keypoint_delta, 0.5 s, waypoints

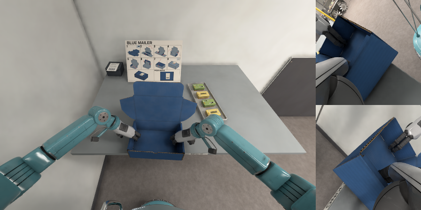R 129 612 289, 17 97 16, -98 15 11, 59, tips 15 10 124, 21 84 125, 4 84 125. L -156 613 319, -13 97 19, -98 -15 11, 59, tips 15 -12 125, 21 -87 125, 4 -86 126. Base. Head 0 48. Camera 644, 0 75 67, 100 0 0

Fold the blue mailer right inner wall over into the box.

R512506499489502501514499498t500500500i500493500m499496500 L488506502511502499487499502t500501500i500507500m500506499 B500500500
